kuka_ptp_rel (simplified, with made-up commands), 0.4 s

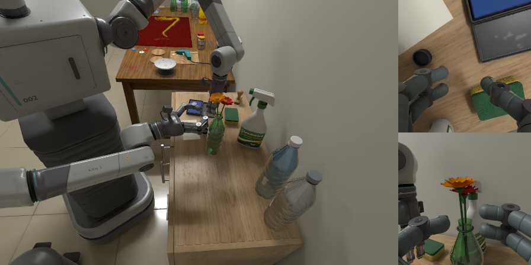R joints 85 1 -104 83 -85 -26 -109, 441 359 232, 21 96 16, 98 -22 1, 30, tips 0 -24 129, 12 23 131, -12 23 131. L joints 28 127 -55 118 -67 48 112, 323 532 87, 0 0 -100, -44 90 0, 38, tips 0 28 145, 12 -27 147, -12 -27 146. Torso joints 203. Camera 813 11 658, -52 46 -72, 61 79 7

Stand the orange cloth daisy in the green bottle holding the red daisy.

R: PTP_REL {A1 -0.10, A2 7.19, A3 -0.52, A4 7.54, A5 -0.73, A6 -0.60, A7 -1.27}
R: GRIP(30.6)
L: PTP_REL {A1 0.03, A2 -0.08, A3 -0.10, A4 -0.14, A5 0.05, A6 0.00, A7 -0.16}
